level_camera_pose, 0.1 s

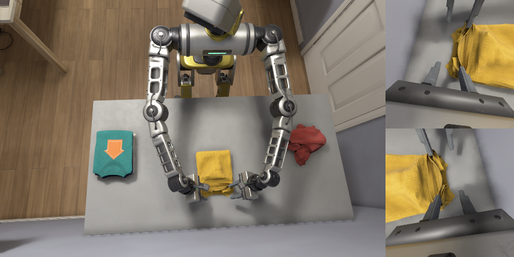R 92 1042 -22, 56 80 -20, 5 -27 -96, 43. L 222 1040 -15, -54 80 -25, -5 27 96, 43. Base. Camera 1902, 4 96 26, 100 -4 0
R523760245556580480505473404043 L556760246446580475495527596043 B500500500

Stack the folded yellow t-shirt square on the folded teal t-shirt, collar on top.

R522756246552583481505475403046 L557756247450583475495526596046
